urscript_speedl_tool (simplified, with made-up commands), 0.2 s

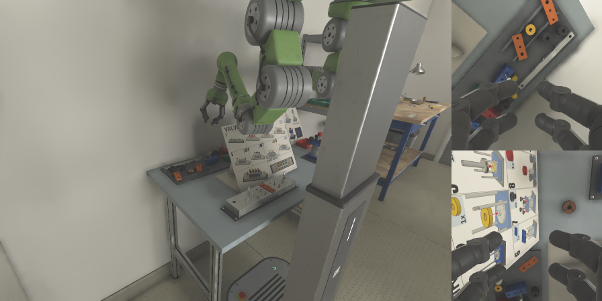R 340 263 1341, 0 100 0, 61 0 -79, 44, tips 18 -31 146, 18 30 146, -18 30 146, -18 -30 146. L -58 275 977, -26 95 19, -95 -28 10, 17, tips 18 17 147, 18 -17 147, -18 -17 146, -18 17 147. Base. Camera 551, 2 40 92, 100 -4 0

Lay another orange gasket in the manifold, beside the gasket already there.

right: speedl(in_tool([-0.003, 0.003, -0.002, 0.00, 0.00, 0.00]), a=5)
right: rq_move(165)
right: set_thumb([0.000, 0.000, 0.000])
right: set_index([0.000, 0.000, 0.000])
right: set_middle([0.000, 0.000, 0.000])
right: set_ring([0.000, 0.000, 0.000])
left: speedl(in_tool([0.019, 0.019, 0.275, 0.42, 0.19, -0.41]), a=5)
left: rq_move(219)
left: set_thumb([0.000, 0.000, 0.000])
left: set_index([0.000, 0.000, 0.000])
left: set_middle([0.000, 0.000, 0.000])
left: set_ring([0.000, 0.000, 0.000])
set_base([0.000, 0.000, 0.00])
